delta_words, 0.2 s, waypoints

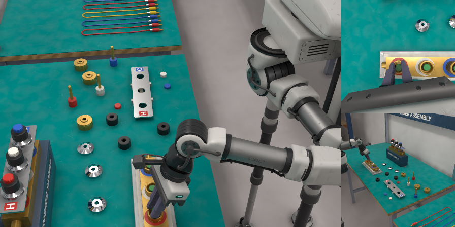R -38 883 639, -37 92 -13, -33 0 94, 17. Base. Camera 959, 0 67 74, 100 0 0

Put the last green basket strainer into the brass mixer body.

R down 2 tipaway 0 open 15 B500500500
